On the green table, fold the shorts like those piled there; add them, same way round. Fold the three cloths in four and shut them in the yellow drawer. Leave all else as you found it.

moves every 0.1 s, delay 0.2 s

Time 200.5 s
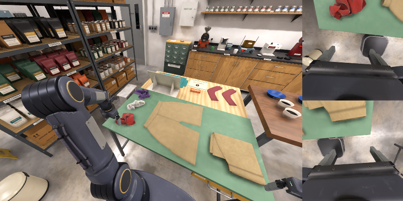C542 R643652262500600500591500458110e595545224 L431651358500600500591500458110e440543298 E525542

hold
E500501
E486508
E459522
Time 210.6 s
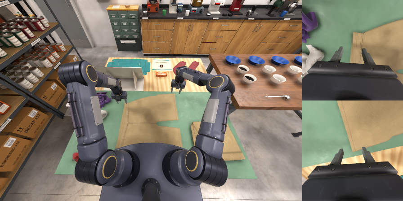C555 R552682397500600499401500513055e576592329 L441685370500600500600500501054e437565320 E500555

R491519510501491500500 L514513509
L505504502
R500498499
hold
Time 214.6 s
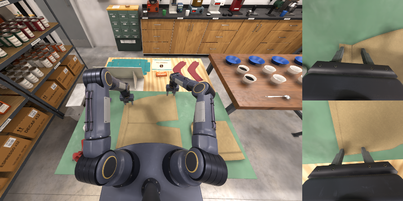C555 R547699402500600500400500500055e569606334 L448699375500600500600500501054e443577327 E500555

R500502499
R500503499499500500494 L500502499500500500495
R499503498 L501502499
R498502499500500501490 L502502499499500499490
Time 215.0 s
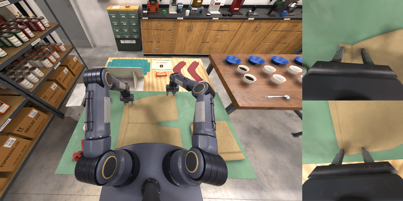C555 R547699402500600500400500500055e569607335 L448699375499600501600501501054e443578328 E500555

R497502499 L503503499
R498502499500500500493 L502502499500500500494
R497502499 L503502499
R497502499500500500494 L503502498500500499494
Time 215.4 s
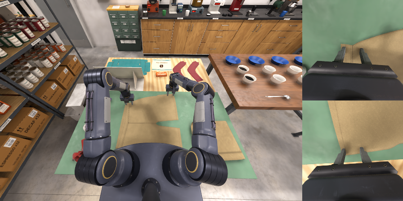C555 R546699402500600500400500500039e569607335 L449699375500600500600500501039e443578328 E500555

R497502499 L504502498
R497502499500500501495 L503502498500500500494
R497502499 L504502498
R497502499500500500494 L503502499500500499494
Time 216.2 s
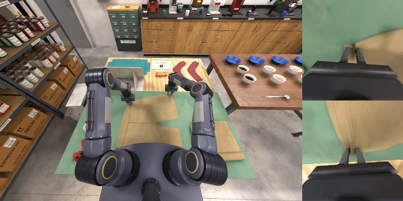C555 R544699402500600500400500499017e567607335 L451699375500600500600500501016e445578328 E500555

R496502499 L504502498
R496502499500500500496 L503502498500500500496
L503502499
R497502499500500500495 L503502499
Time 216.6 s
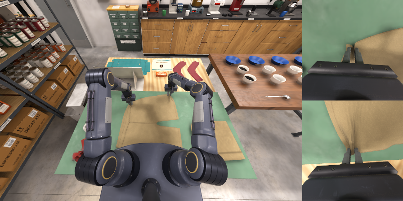C555 R543699402500600500400500499010e567607335 L452699375500600500600500501008e445578328 E500555

R496502499500500501495 L503502499
L503502499
R497503498
R498502498 L502502498
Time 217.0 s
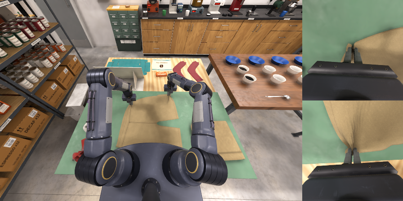C555 R542699402500600500400500499005e566607335 L453699375499600500600501501008e446578328 E500555

R498502499500500500490
R499502499
hold
hold
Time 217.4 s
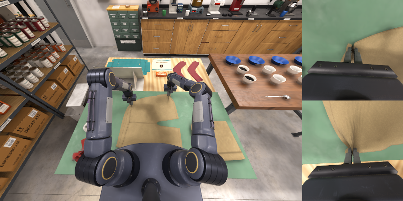C555 R542699402500600500400500499004e566607335 L453699375499600500600501501008e447577328 E500555

R499491497502500500500 L501498498501500499500
R498480495505500500500 L501494497503501499500
R499473494506500501500 L500491496505501499495
R499471494505500501500 L500489496505500499500
R499472493505500500500 L500489497505500500500
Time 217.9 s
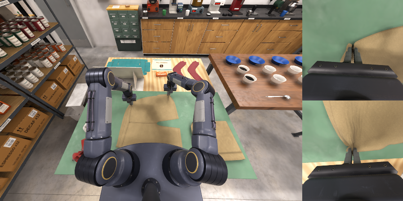C555 R541694401500600504400500499004e569598333 L454697374500600503600500500007e446574326 E500555

R498475491505500500500 L499490497505500500500
R499474490505500500500 L499490497505500500500
R499474490505500500500 L500490496505500500500
R499475490504500500500 L500490496505500500500
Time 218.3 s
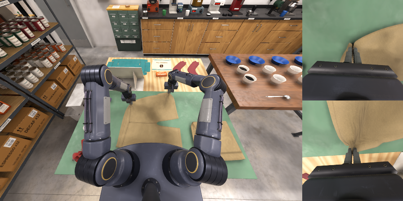C555 R541684398499599511400500499004e572589329 L453693373501600510600499500005e446570323 E500555

R499475489504500500500 L499490497505500500500
R498475488505500500500 L499491496505500500500
R498476487505500500500 L500490496505500500500
R499476487505500500500 L500490496505499500500
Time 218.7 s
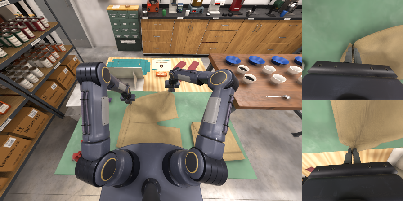C555 R540671394500598519400500500004e576574322 L453689372501598518600499500005e447564319 E500555

R499477487505500500500 L500490497505499500500
R499476487505500500500 L500490497505500500500
R499477486505500500500 L499491496505500500500
R499478484505500500500 L499491496505500500500
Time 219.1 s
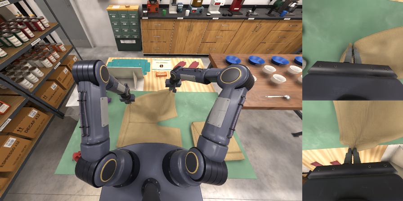C555 R540662389500597526400500500004e577566316 L453685371501597525600499501005e448561317 E500555

R499479482504499500500 L500490495505500501500
R499480481504499500500 L500490495505500501500
R499480482505500500500 L500491495505500500500
R498481482505500500500 L499491495505500500500
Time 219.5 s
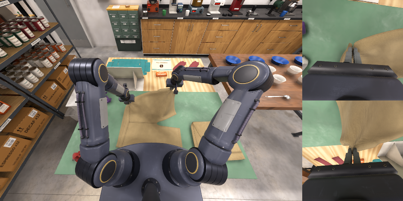C555 R540653382499594533400500499004e578557307 L453681370500595532600500500005e450557313 E500555

R498482480505500500500 L499491495505500500500
R499483479505500500500 L500491495505500500500
R499483478504500500500 L499492494505500500500
R499484478504500500500 L500491494505500500500
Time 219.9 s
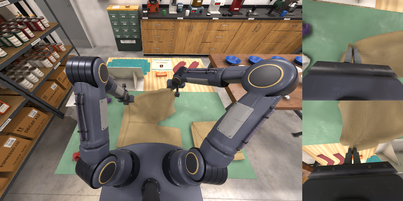C555 R539645375499592540400499499004e579549297 L453677368500592539600500500005e452553310 E500555

R499485480504500500500 L499492495504499500500
R500491488503500500500 L500495496503499500500
R500496495
hold
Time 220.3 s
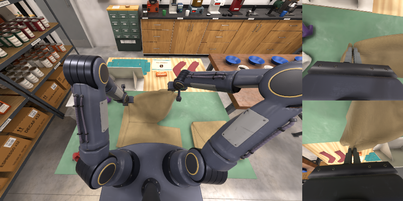C555 R539638366499589546400499500004e579543286 L453674366500589546600500500005e454550307 E500555

hold
hold
hold
hold
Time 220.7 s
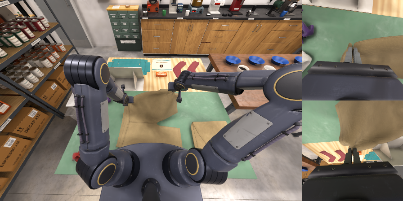C555 R539637365499588547400499500004e579542285 L453674366500588547600500500005e455550306 E500555

hold
B495500500
B484500500
B472500500
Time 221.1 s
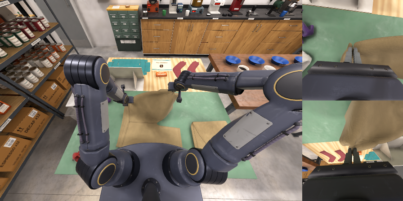C555 R539637365499588547400499500004e579542284 L453674365500588547600500500005e455550306 E500555

B461501501
B452501501
R499499499500500499500 L499499499500500500500 B445501501
L499500500 B439500501
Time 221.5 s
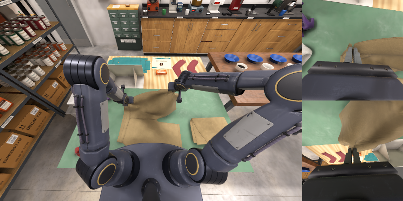C555 R539637364499588547400499500004e579542281 L453674365500588547600500500005e454550302 E500555

B436500501
B437501500
B438501500
B442501501
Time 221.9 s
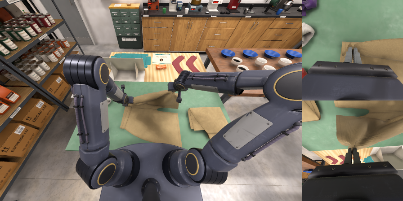C555 R539637365500588547400500500004e579542285 L453673366500588547600500500005e454550306 E500555

B449501501
B459500500
R500501502 B467500500
B479500501
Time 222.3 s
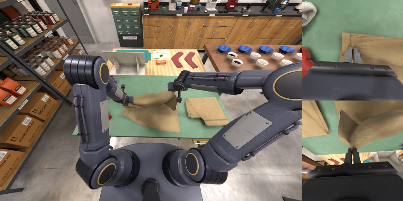C555 R539637365500588547400500500004e579542284 L453674366500588547600500500005e454550305 E500555

B491500500
hold
hold
hold
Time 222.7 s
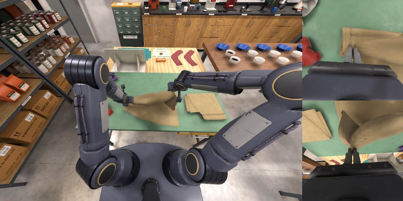C555 R539637365500588547400500500004e579542286 L453674366500588547600500500005e454550308 E500555

hold
hold
hold
R500500500
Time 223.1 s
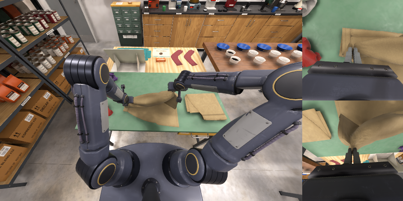C555 R539637365500588547400500500004e579542285 L453674366500589546600500500005e454550306 E500555

hold
hold
hold
hold
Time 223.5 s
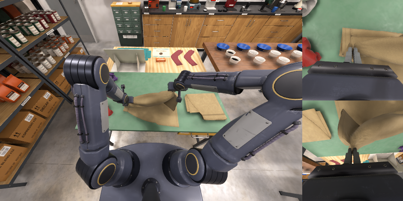C555 R539637365500588547400500500004e579542285 L453674366500589547600500500005e454550306 E500555

hold
hold
hold
hold
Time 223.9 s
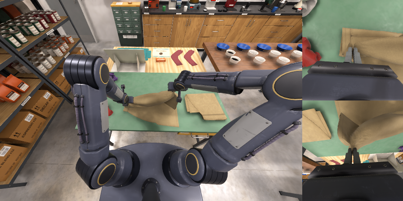C555 R539637365500588547400500500004e579542285 L453674366500589547600500500005e454550306 E500555

hold
hold
hold
hold
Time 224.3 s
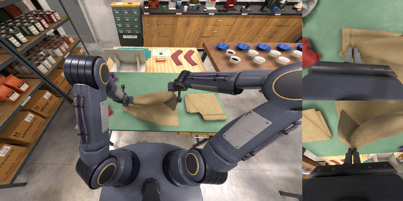C555 R539637365500588547400500500004e579542285 L453674366500589547600500500005e454550306 E500555

hold
hold
hold
hold
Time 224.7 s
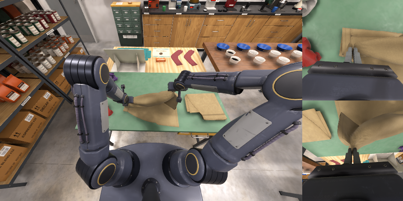C555 R539637365500588547400500500004e579542285 L453674366500589547600500500005e454550306 E500555

hold
hold
hold
hold
hold
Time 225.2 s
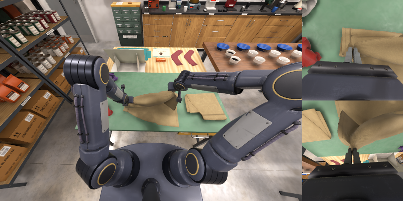C555 R539637365500588547400500500004e579542285 L453674366500589547600500500005e454550306 E500555

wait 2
L500500500
R500499500 L500500501 B499500500
R500499503 L500499503 B497500500
R500499504 L500499504 B494500500
R500499505 L499499505 B493500500
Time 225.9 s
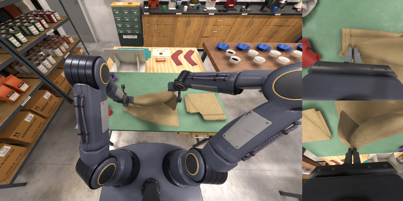C555 R539637365500588547400500500004e579542285 L453674366500589547600500500005e454550307 E500555

R500498507 L499499507 B491500500
R500499510 L500499510 B490500500
R499499510 L500499511 B488500500
R500499511 L500499512 B487500500
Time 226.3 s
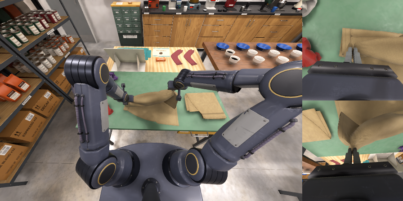C555 R539637369500588547400500500004e578544288 L453674370500589546600500500005e453552307 E500555

R500499512 L500499512 B486500500
R500499513 L500499513 B486500500
R500499515 L499500515 B485500500
R500499514 L499499514 B484500500
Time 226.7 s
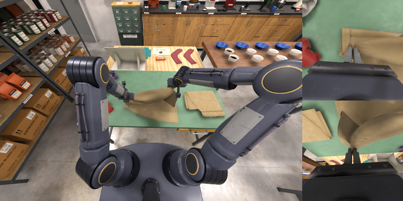C555 R539637374500588547400500500004e578545291 L453674375500589546600500500005e453553310 E500555

R500499515 L500499515 B483500500
R500498514 L500498514 B484500500
R500499514 L500499514 B485500500
R500500515 L500500515 B485501500
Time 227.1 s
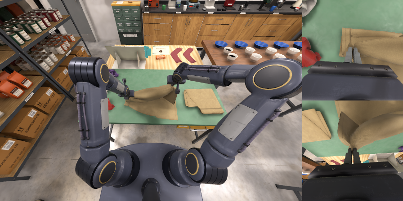C555 R539637381500588547400500500004e578548296 L453674381500589546600500500005e451555312 E500555

R500499513 L500499514 B486501500
R500498512 L499499512 B486500500
R500498511 L500499510 B488500500
R500499510 L501499510 B489500500
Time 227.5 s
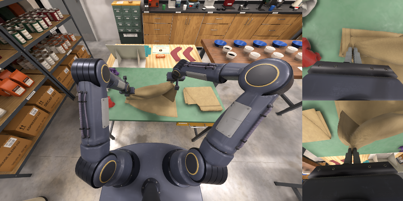C555 R539637387500588547400500500004e577551300 L453674388500589546600500500005e450558315 E500555

R499499508 L500499509 B490500500
R499499506 L499499507 B491500500
R500499504 L499499504 B494500499
R500499504 L500499503 B496500500
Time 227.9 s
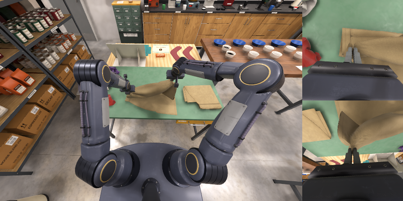C555 R539637392500588547400500499004e577553304 L453674393500589546600500500005e449560317 E500555

L500500502 B497500500
R500499500
L500498499
hold
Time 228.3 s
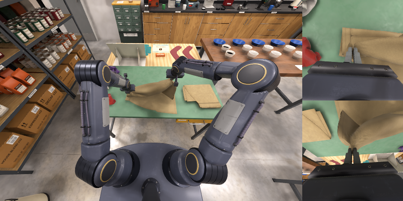C555 R539637394500588547400500499004e576554305 L453674395500589546600500500005e449561317 E500555

hold
hold
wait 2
R500497509505500500500 L500497504503500500500
R500495520510500500500 L500494509507500500500
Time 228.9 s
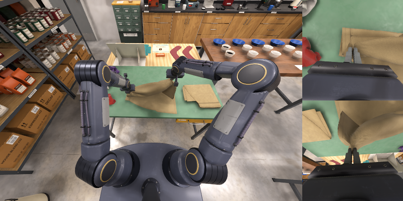C555 R539637394500588547400500499004e576554305 L453674395500589547600500500005e449561317 E500555

R500495523511500500500 L500494510508500500500
R500495523511500500500 L499494510508500500500
R500494523512500500500 L499493510508500500500
R500494523512500500500 L500493510508499500500
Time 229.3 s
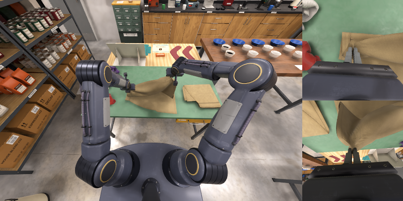C555 R539636403500581558400500500004e574555307 L453672399500584555600500500005e451561317 E500555

R500494522512500500500 L500493510508499500500
R500494523512500500500 L500493510508500500500
R500494523512500500500 L499493510508500500500
R500494522512500500500 L499493511508500500500
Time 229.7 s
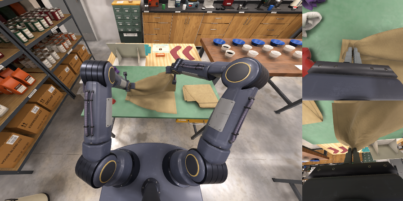C555 R539634414500570572400500500004e569556310 L453669404500577564600500500005e454562318 E500555

R500493522511500500500 L500493511508500500500
R500494521510500500500 L500493509507500500500
R500496512507500500500 L500496505504500500500
hold
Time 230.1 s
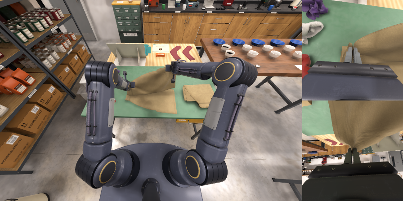C555 R539631424500557583400500500004e564558314 L453667409500569573600500500005e457564319 E500555

hold
R501498499
hold
R500499499
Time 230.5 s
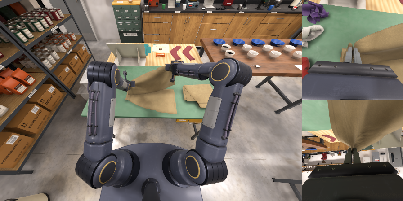C555 R539631426499553585400500499004e564559314 L453666410500567574600500500005e457564319 E500555

hold
hold
R500499498 L500498498
R500499497
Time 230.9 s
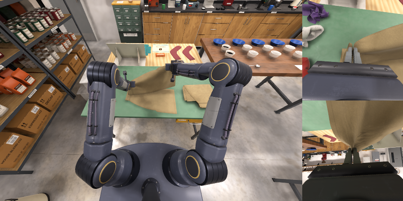C555 R539631426499553585400500500004e564559314 L453666410500567574600500500005e457564319 E500555

hold
hold
hold
hold
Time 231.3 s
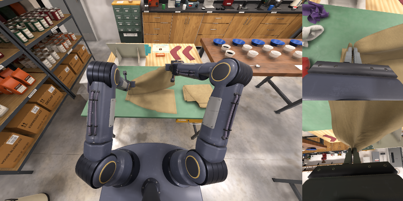C555 R539631426500553585400500500004e565559314 L453666410500567574600500500005e457564319 E500555

hold
hold
hold
hold
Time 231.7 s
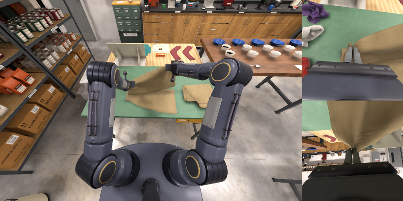C555 R539631426500553585400500500004e565559314 L453666410500567574600500500005e457564319 E500555

hold
hold
hold
hold
